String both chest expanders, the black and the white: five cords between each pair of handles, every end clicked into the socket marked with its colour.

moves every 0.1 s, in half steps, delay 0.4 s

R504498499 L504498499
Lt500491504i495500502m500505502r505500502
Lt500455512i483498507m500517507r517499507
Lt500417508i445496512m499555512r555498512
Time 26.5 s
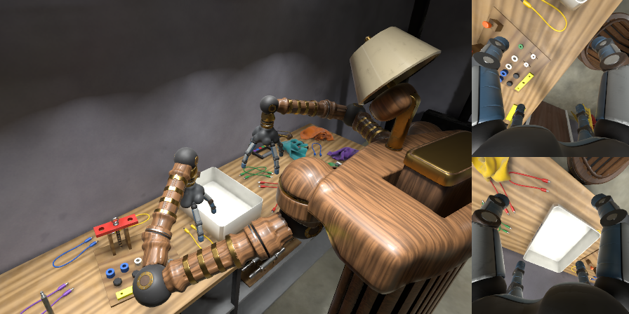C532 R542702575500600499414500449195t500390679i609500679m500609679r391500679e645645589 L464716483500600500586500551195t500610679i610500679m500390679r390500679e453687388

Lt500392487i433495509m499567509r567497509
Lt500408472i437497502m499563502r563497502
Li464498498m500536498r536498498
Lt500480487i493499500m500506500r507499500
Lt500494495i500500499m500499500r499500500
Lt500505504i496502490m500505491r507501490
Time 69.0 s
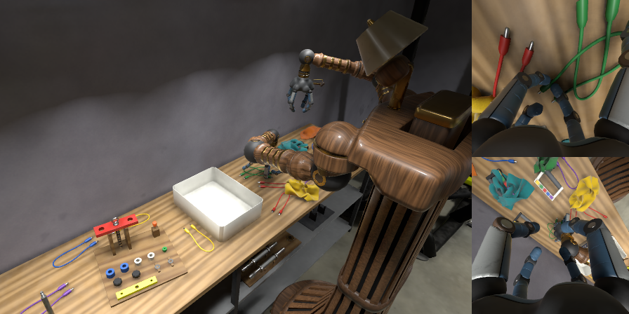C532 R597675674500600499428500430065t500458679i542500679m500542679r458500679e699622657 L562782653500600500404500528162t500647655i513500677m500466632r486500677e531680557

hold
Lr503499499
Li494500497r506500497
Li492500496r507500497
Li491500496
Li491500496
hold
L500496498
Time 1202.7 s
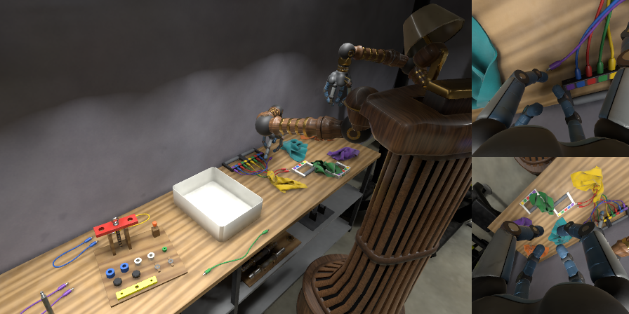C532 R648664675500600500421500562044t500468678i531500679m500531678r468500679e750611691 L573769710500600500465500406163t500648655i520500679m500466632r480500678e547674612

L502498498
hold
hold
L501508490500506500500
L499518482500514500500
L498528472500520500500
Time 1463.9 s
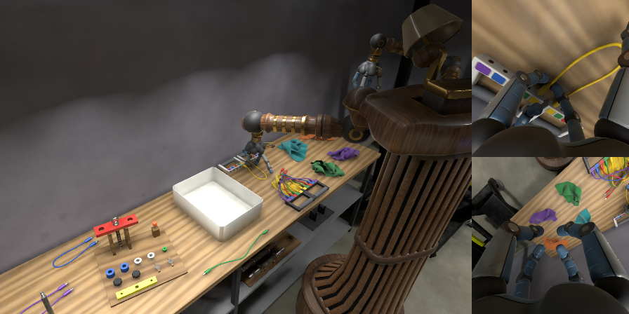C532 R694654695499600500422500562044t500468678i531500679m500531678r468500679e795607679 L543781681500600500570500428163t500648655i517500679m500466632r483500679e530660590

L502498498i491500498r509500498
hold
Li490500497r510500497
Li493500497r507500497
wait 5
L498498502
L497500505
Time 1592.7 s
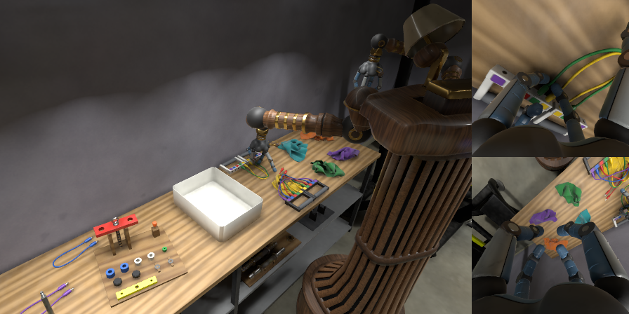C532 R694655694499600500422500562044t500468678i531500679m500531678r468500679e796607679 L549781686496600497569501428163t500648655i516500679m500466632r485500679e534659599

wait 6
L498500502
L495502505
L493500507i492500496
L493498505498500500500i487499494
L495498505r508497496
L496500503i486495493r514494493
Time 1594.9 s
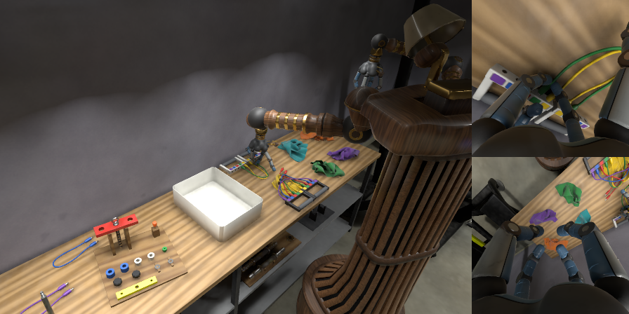C532 R695655694499600500422500562044t500468678i531500679m500531678r468500679e796607679 L548782687496600496569499428163t500648655i510502679m500466632r488502679e535660600

Li484495490
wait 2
L490498503
L487498506
L487498510i484495490
L488498512r516492491
L486498512i484492490r515490491
L483498511r515489492
L485498510i483492490r517491490
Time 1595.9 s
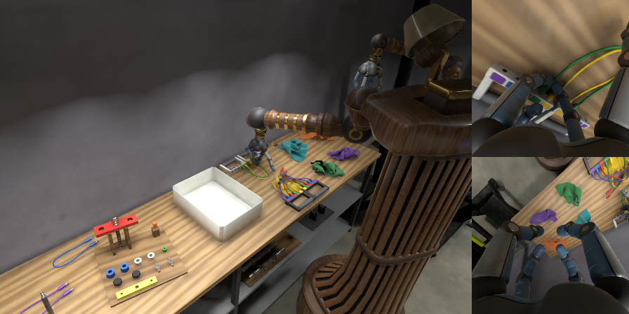C532 R695655694499600500422500562044t500468678i531500679m500531678r468500679e796607679 L547782688497600496569499428163t500648655i510504679m500466632r488504679e536660600

hold
L491500505i483494490
Li483494490
Li483495490
Li484495490r516490490
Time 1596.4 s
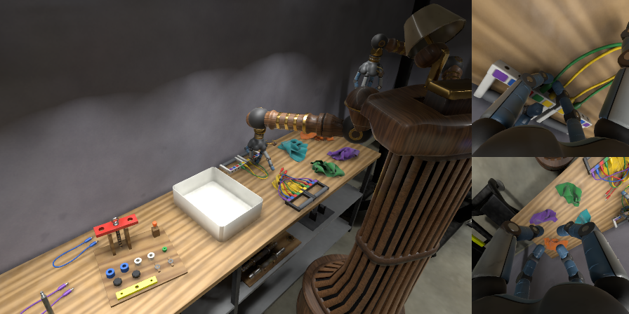C532 R695655694499600500422500562044t500468678i531500679m500531678r468500679e796607679 L546782689497600495569499428163t500648655i511507679m500466632r488507679e536661601

hold
L488500504r516489491
L487498506i484495491e506498511
L487498508
L487498510
L485500510
L483500509
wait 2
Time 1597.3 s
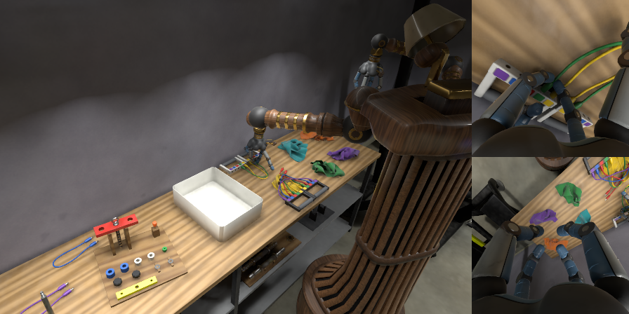C532 R695654694499600500422500562044t500468678i531500679m500531678r468500679e796607679 L546782690497600495569499428163t500648655i511510678m500466632r488509679e537660602

L487500508
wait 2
L485500506
L483500509
L483500511
L484500513
L483500511
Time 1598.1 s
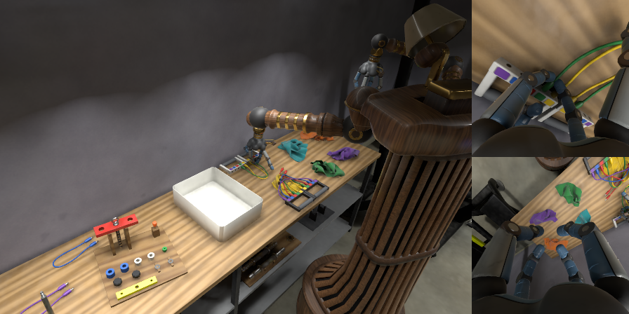C532 R695655694499600500422500562044t500468678i531500679m500531678r468500679e796607679 L545782690497600495569499428163t500648655i511512678m500466632r488512678e537661603

L481500509
hold
L483500511
hold
hold
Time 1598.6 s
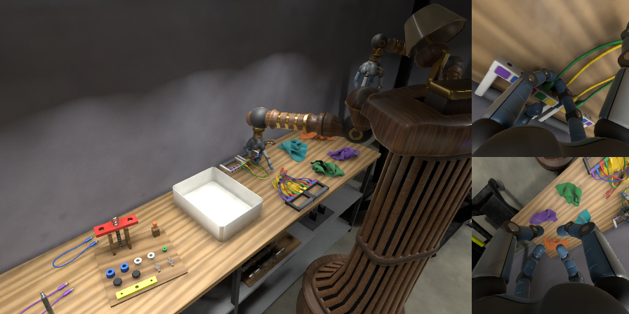C532 R695654694499600500422499562044t500468678i531500679m500531678r468500679e796607679 L545782691497600495569498428163t500648655i511515678m500466632r489514678e537661603

L494500501
L505498493
L512498488
L514498488502498502500i483493491
L511498492i483498490r517493490
Li482502489r518496489
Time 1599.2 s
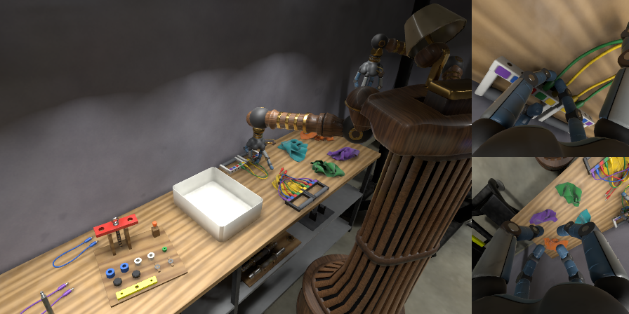C532 R695655694499600500422500562044t500468678i531500679m500531678r468500679e796607679 L545782690497600495570499428163t500648655i511514678m500466632r489512678e537661603

Li481503488r519498489
Li481502488
Li480501487
Li507500501r496500500
Li508500501r493500501
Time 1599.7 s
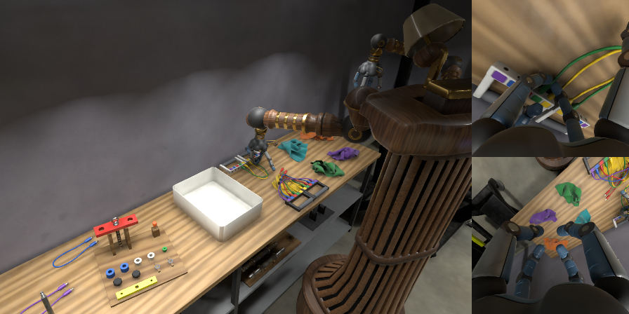C532 R694655694499600500422500562044t500468678i531500679m500531678r468500679e796607679 L547782688496600496570500429163t500648655i511503679m500466632r488502679e536660601

Lr492500501
Li506500501r491500501
Lr494500501
Lr498500502
Li500501501r507499500
Li497501501r508499499
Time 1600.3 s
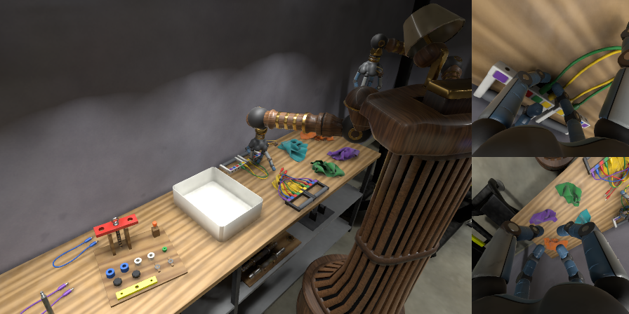C532 R695655694499600500422500562044t500468678i531500679m500531678r468500679e796607679 L548781688496600496570500429163t500648655i516504679m500466632r484502679e536660601

Li495501500r508498499
Li493501499r509499498
Li494500498
Li497500498r503500498
Li500499498r497500499
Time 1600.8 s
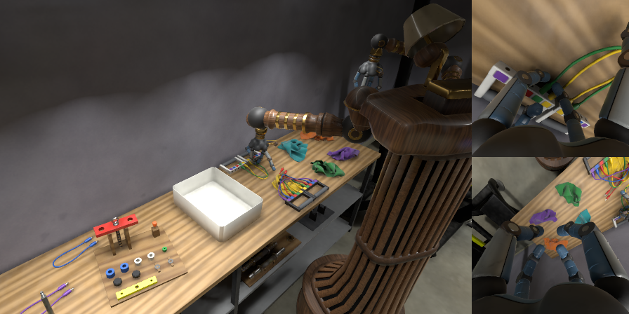C532 R695655694499600500422500562044t500468678i531500679m500531678r468500679e796607679 L548781688496600496570500429163t500648655i517504680m500466632r486502679e536660601

L502500498i505498500r492500501
L505498495i503499500r492501501
L509496491r491501501
Lr494501501
Li500499500r500500501
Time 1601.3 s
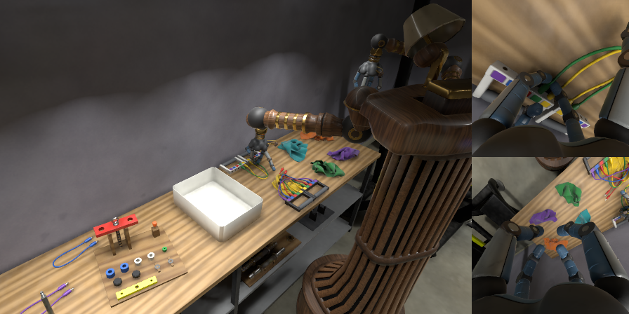C532 R694655694499600500422500562044t500468678i531500679m500531678r468500679e796607679 L547782688496600496570500429163t500648655i513504678m500466632r489502678e536660601

Li501498500r503499500
Lr504498499
Li501498500r503498499
hold
hold
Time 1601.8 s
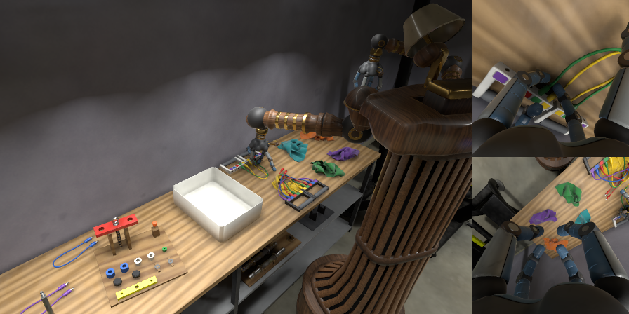C532 R695655694499600500422500562044t500468678i531500679m500531678r468500679e796607679 L548781687496600496570500429163t500648655i516503679m500466632r481502680e535660600

L502486498e501492506
L504472497e498482502
L507456493e496476499
L514446486e493468495
L512454486e493472491
L510468488e498482498
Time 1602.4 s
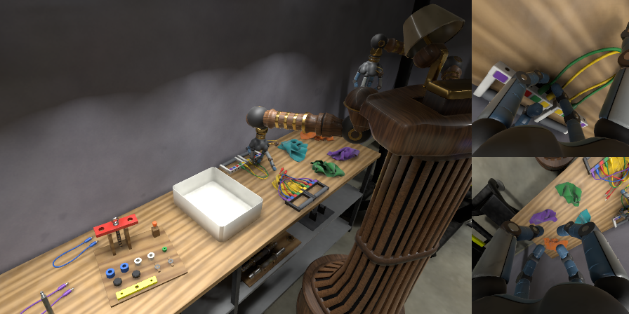C532 R694655694499600500422500562044t500468678i531500679m500531678r468500679e796607678 L548780687496600496570500429163t500648655i517500679m500466632r484500679e535658600

L507484493e500496500
L504494497e503504504
hold
hold
hold
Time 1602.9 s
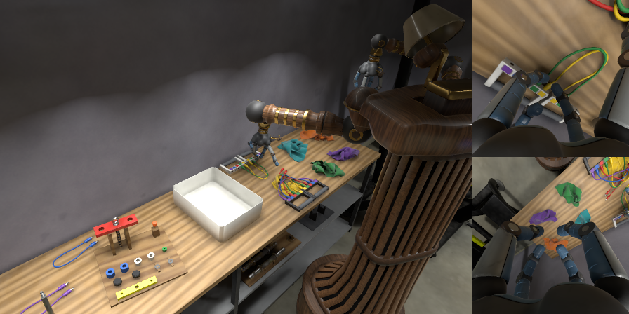C532 R695654694499600500422500562044t500468678i531500679m500531678r468500679e796607678 L551769685495600497570501429163t500648655i517500679m500466632r485500679e532650597

hold
hold
L512498496500508500500
L523500495500518500500
L541500490502534498500
L557498488502550498500e503494508
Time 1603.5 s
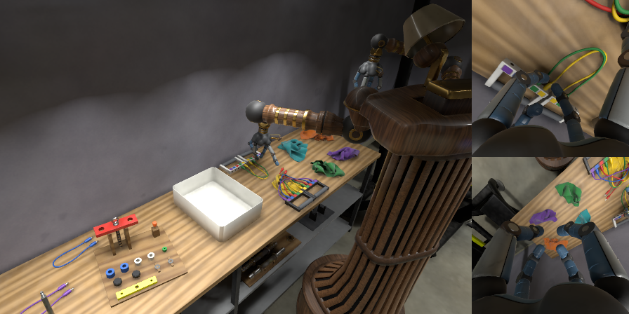C532 R694655694499600500422500562044t500468678i531500679m500531678r468500679e796607679 L551769685496600496570500429163t500648655i517500679m500466632r485500679e532650597

L569498486502558498500e506494513
L577498485502564498500e506496513
L578500482499566496500e509500517
L578500482499566496500e511500523
L573500485499560496500e511498523
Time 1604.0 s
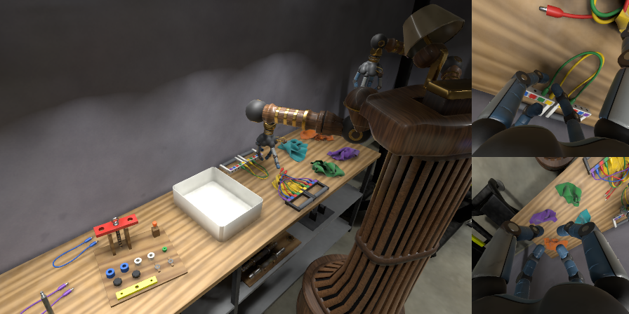C532 R694655694499600500422500562044t500468678i531500679m500531678r468500679e796607678 L561769683496600498544500410163t500648655i517500679m500466632r485500679e532649597

L562500485499552496500
L545498489500538498500
L527498494500522498500
L514498496500510498500
hold
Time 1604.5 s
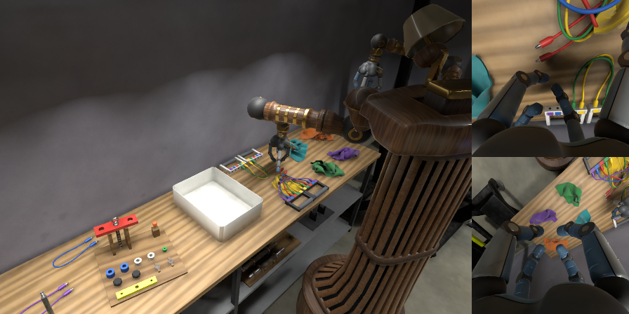C532 R695655694499600500422500562044t500468678i531500679m500531678r468500679e796607679 L582770679499600500485500401163t500648655i517500679m500466632r485500679e534647601

hold
hold
L502498500
hold
hold
hold
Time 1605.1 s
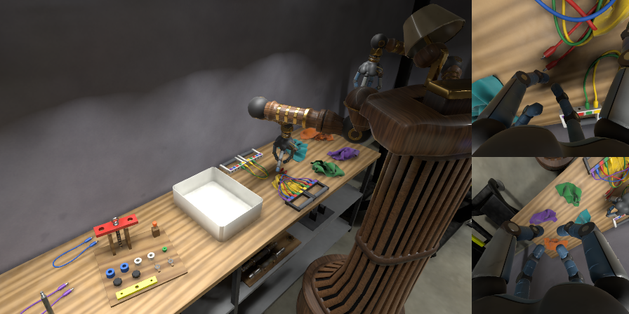C532 R695655694499600500422500562044t500468678i531500679m500531678r468500679e796607679 L587770677500600500470500405163t500648655i517500679m500466632r485500679e535647602

Li503500500r496500500
hold
hold
hold
hold
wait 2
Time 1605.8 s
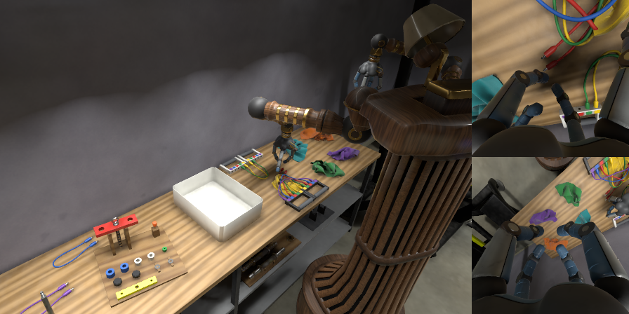C532 R695655694499600500422500562044t500468678i531500679m500531678r468500679e796607679 L587770678500600500470500405163t500648655i519500679m500466632r482500679e535648602

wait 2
L503508492500504500500
L504520483500510500500
L504530475500516500500
L504536471500518500500e502516502
L505538477500514502500
L504534487500508500500
L503524492
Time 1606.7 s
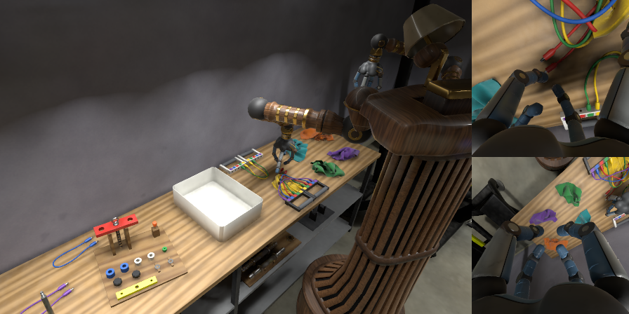C532 R695655694499600500422500562044t500468678i531500679m500531678r468500679e796607679 L587772676500600500466500406163t500648655i520500679m500466632r481500679e535649602

L501514496
Li502499502
Li506499504
Li508499505r498499500
L502502498i511500505
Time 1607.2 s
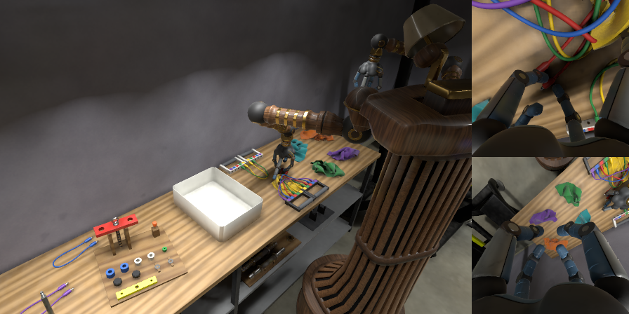C532 R695655694499600500422500562044t500468678i531500679m500531678r468500679e796607679 L588781671500600500456500410163t500648655i518500678m500466632r481500679e535654601

Li513500505
L502502498500500502500i514500504
Li512500503r501500500
Li512501503
Li509501503
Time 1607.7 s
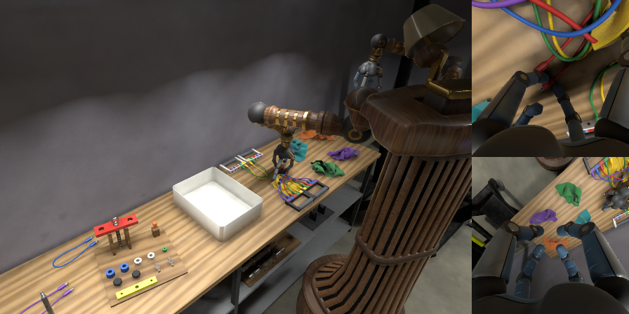C532 R695655694499600500422500562044t500468678i531500679m500531678r468500679e796607679 L588782671501600500456500410163t500648655i518500679m500466632r480500679e535654601

Li506501503
Li503501503
Li505500502r508501499
Li492500499r513501495
Li488500496r513500494
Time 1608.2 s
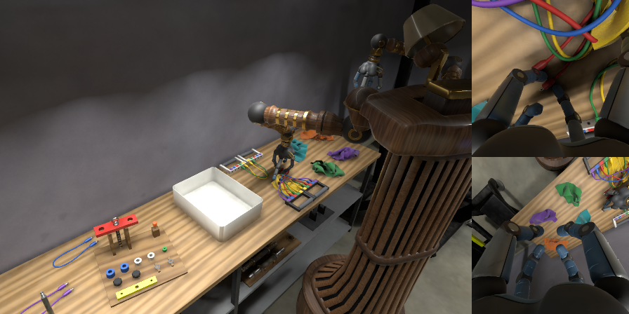C532 R695655694499600500422500562044t500468678i531500679m500531678r468500679e796607679 L588782672500600500456500410163t500648655i523500679m500466632r480499679e535654602

Lr514500492
Lr514500492
Lr514500491
Lr513500492
hold
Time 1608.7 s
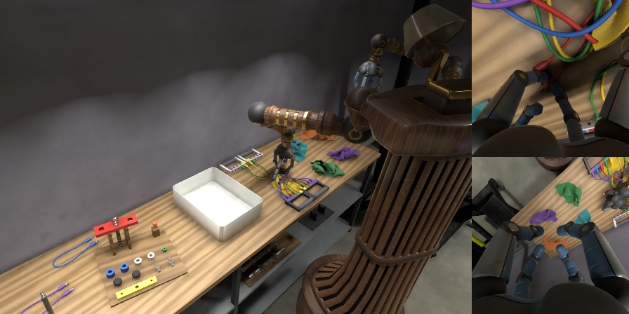C532 R695655694499600500422500562044t500468678i531500679m500531678r468500679e796607679 L588782671500600500456500410163t500648655i519500679m500466632r489500676e535654602

Li491500496r511500493
hold
hold
L500498498
L500492498
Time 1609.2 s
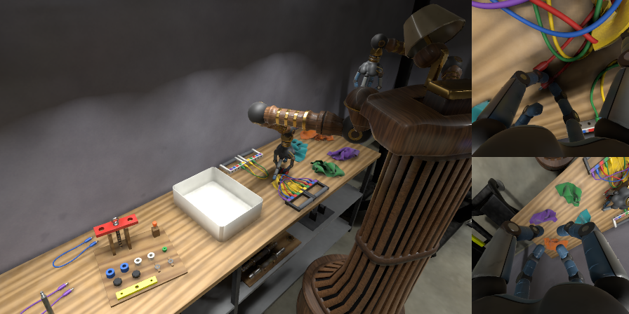C532 R695655694499600500422500562044t500468678i531500679m500531678r468500679e796607679 L588782671500600500456500410163t500648655i518500679m500466632r491500675e535654602

L502486498
L502482498i490500495r507500496
L502482498i492500497r504500498
L502486498i494500498r504500497
hold
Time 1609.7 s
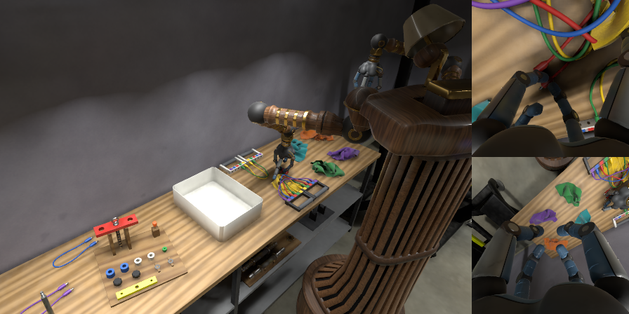C532 R694655694499600500422500562044t500468678i531500679m500531678r468500679e796607679 L588781671500600500456500410163t500648655i518500679m500466632r494500673e535654601

hold
L502498500i495500497
hold
hold
hold
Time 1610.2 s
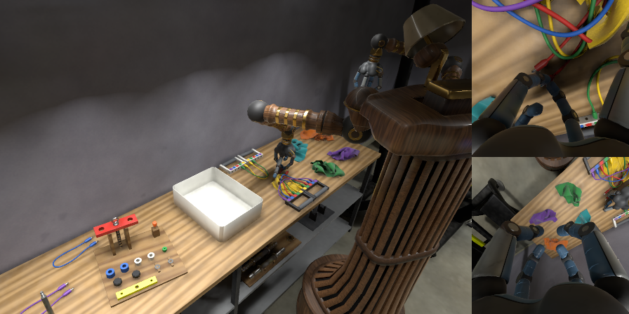C532 R695655694499600500422500562044t500468678i531500679m500531678r468500679e796607679 L588778671500600500456500410163t500648655i513500678m500466632r499500670e534651601

hold
Li507500501r486500507
hold
Lr486500507
Lr490500504
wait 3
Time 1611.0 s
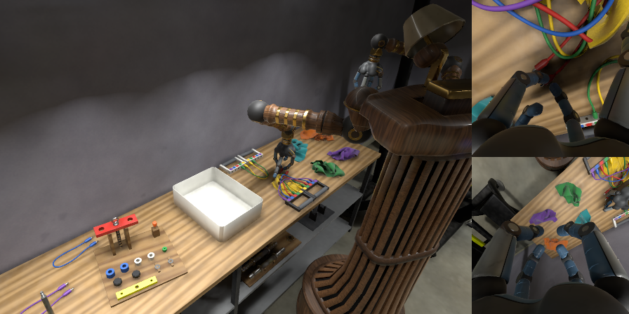C532 R695655694499600500422500562044t500468678i531500679m500531678r468500679e796607679 L588778671500600500456500410163t500648655i518500678m500466632r488500676e535651601

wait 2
L500488498
L500476500e501484504
L501466510500502500500e503478510
L503462522500504500500e506480513
L504472526e509490517
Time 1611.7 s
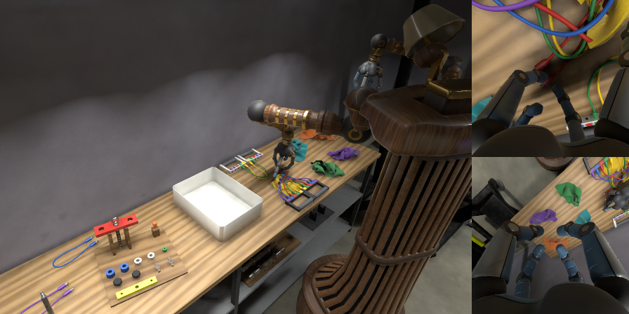C532 R695655694499600500422500562044t500468678i531500679m500531678r468500679e796607679 L588778671500600500456500410163t500648655i520500679m500466632r481500679e535651601

L503486522500502500500e511498521
L502494512
hold
hold
hold
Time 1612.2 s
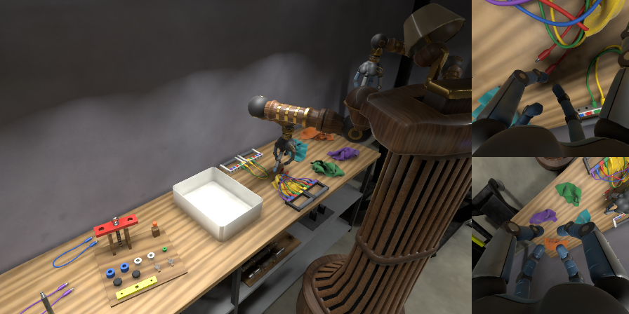C532 R695655694499600500422500562044t500468678i531500679m500531678r468500679e796607679 L588770676500600500455500411163t500648655i520500679m500466632r481500679e535646603

hold
hold
hold
L501510492
L502520484
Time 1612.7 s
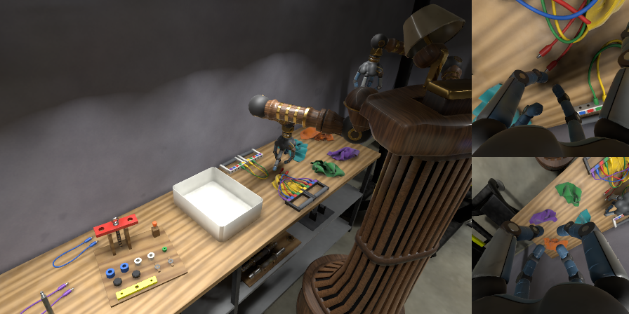C532 R695655694499600500422500562044t500468678i531500679m500531678r468500679e796607678 L588769677500600500454500411163t500648655i520500679m500466632r481500679e536646604

L502530475
L502538471
L501538478
L500534486500498500500
L501524492e505516505
L501514496500500500500
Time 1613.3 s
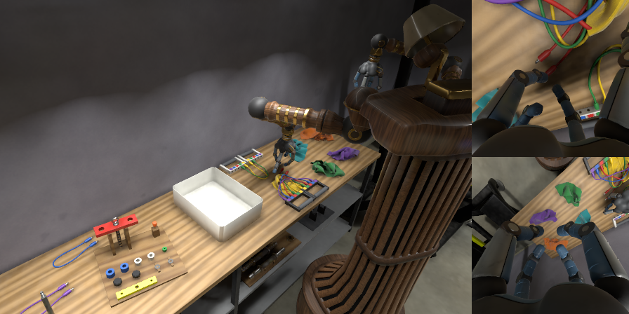C532 R695655694499600500422500562044t500468678i531500679m500531678r468500679e796607678 L588774674500600500454500411163t500648655i520500679m500466632r481500679e535649603

Li501500501
L502502498i503500502
Li505500503r498499501
Li506500503r498499502
Li508500504r497499503
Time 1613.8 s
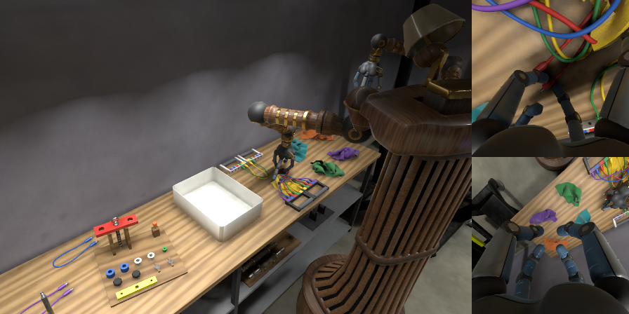C532 R695655694499600500422500562044t500468678i531500679m500531678r468500679e796607679 L588782671500600500455500411163t500648655i518500678m500466632r481500678e535654602

Li510500504r496499503
Li511500504
hold
hold
hold
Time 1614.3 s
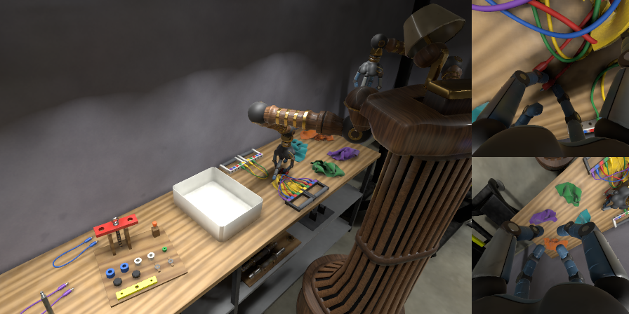C532 R695655694499600500422500562044t500468678i531500679m500531678r468500679e796607679 L588782671500600500455500411163t500648655i518500679m500466632r481500679e535654602

hold
Li487500495r515500493
hold
hold
Li493500497
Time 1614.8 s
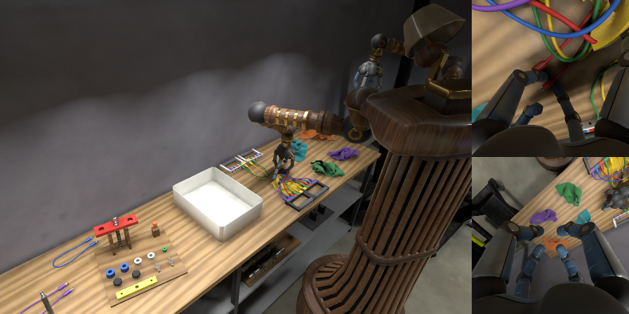C532 R695655694499600500422500562044t500468678i531500679m500531678r468500679e796607679 L588782671500600500455500411163t500648655i521500679m500466632r481500679e535654602

hold
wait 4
L500494498
L500484498
L502478498
L502480498
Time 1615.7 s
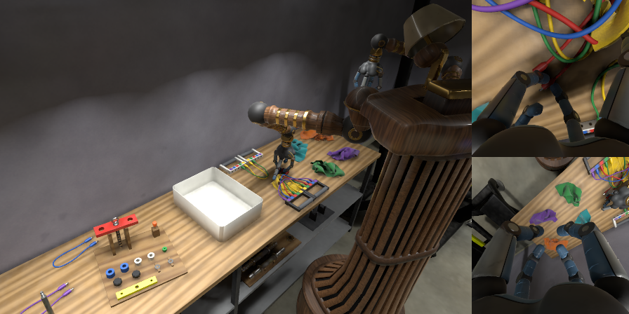C532 R695655694499600500422500562044t500468678i531500679m500531678r468500679e796607679 L588782671500600500455500411163t500648655i516500678m500466632r488500677e535654602

L502486500
L502494500
Li492500496
hold
hold
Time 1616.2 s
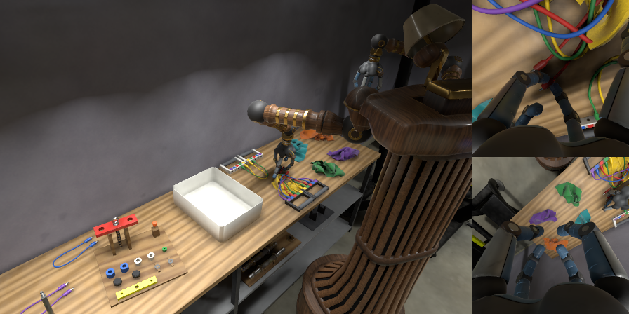C532 R695655694499600500422500562044t500468678i531500679m500531678r468500679e796607679 L588778671500600500455500411163t500648655i517500678m500466632r488500677e535652601

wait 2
L495494505500492500500
L490490512500482500500
L484488516500476500500e503500506
L483488519500472500500e503500506
L481486521500470500500e503500506
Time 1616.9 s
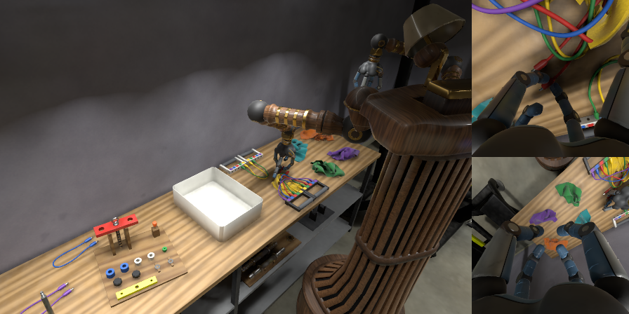C532 R695655694499600500422500562044t500468678i531500679m500531678r468500679e796607679 L588778672500600500457500410163t500648655i517500678m500466632r488500677e535651601

L481486519500470500500
L478486517500472502500
L475488512500472502500
L471492506502470500500
L468494503502470500500
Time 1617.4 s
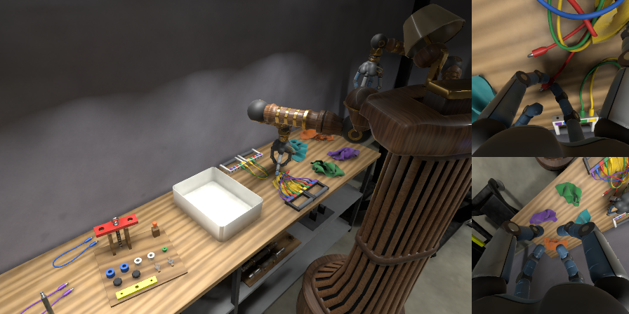C532 R695655694499600500422500562044t500468678i531500679m500531678r468500679e796607679 L583775677500600499480500402163t500648655i517500678m500466632r488501677e535651601

L467494497500470500500e494498489
L465494495500472500500
L463494495500472502500
L465494495500472500500
L465494497500474500500
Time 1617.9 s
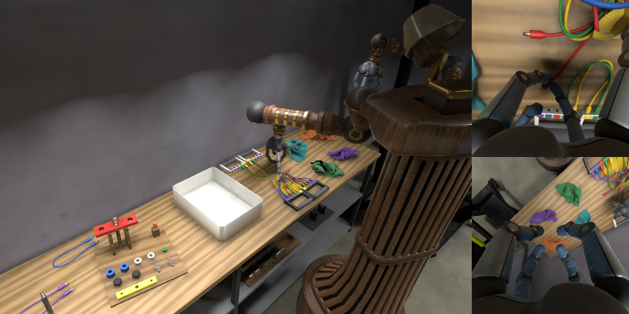C532 R695655694499600500422500562044t500468678i531500679m500531678r468500679e796607678 L575773679500600500508500400163t500648655i517500678m500466632r488501677e533652598

L467496497500476502500
L469496496502480502500
L471496498502484500500e497498494
L474496500500486500500
L476496500500488500500
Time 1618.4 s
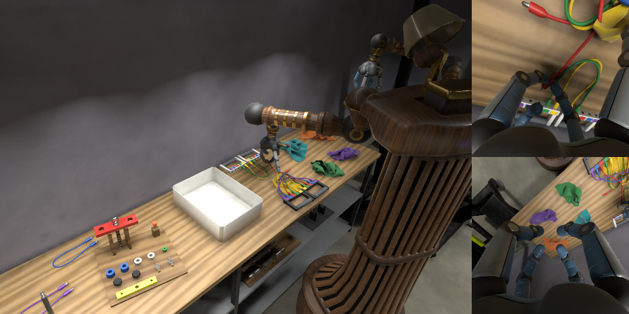C532 R694655694499600500422500562044t500468678i531500679m500531678r468500679e796607678 L565772678500600499534499406163t500648655i517500678m500466632r488501677e531651593

L478496499500488500500
L478496499500488500500
L476496500500488502500
L473498498500488502500
L475498498500490500500
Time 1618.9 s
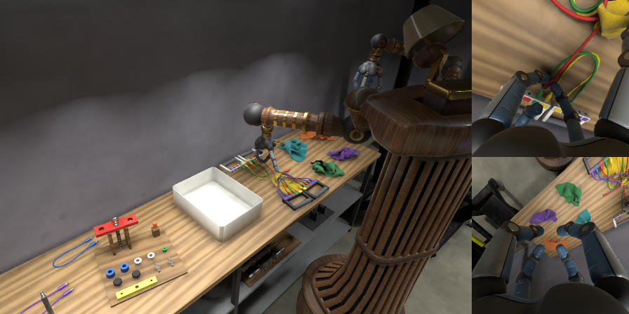C532 R695655694499600500422500562044t500468678i531500679m500531678r468500679e796607678 L557771678500600500548500412163t500648655i517500678m500466632r488501677e530651590

L478496499500490500500
L480496501500490502500
L484496500500492502500e503502508
Le503500508
L498498498
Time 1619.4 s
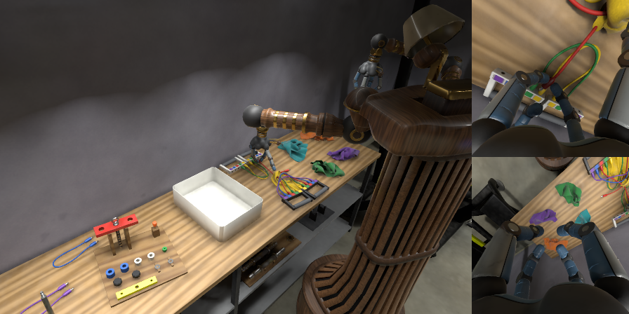C532 R694655694499600500422500562044t500468678i531500679m500531678r468500679e796607678 L550771678500600500558499418163t500648655i517500678m500466632r488501677e529652588

L502498498
hold
hold
hold
hold
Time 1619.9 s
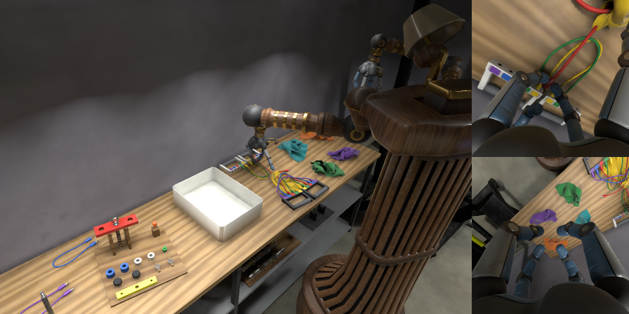C532 R694655694499600500422500562044t500468678i531500679m500531678r468500679e796607679 L547771678500600500561500421163t500648655i517500678m500466632r488501677e529652588

hold
L494498499502494500500
L488496498502488502500
L481496497502484502500
L479496497502482502500
L477496495503482504500e500498502
L477496497503482504500e500496500
